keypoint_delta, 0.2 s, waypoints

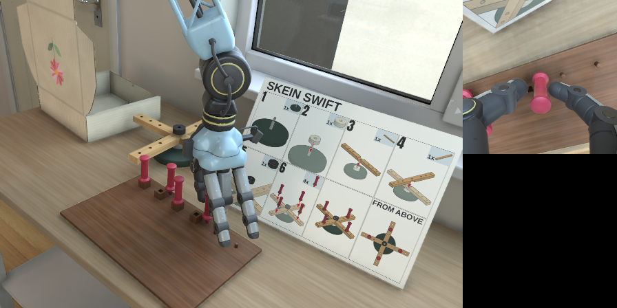R 10 496 649, -1 100 0, 47 0 -88, 26, tips 0 -28 175, 30 121 160, 0 21 176, -30 123 158. Camera 560, 6 50 86, 99 -11 0

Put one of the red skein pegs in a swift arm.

R499508500499500504503500496t500499501i500503497m500503502r500501499
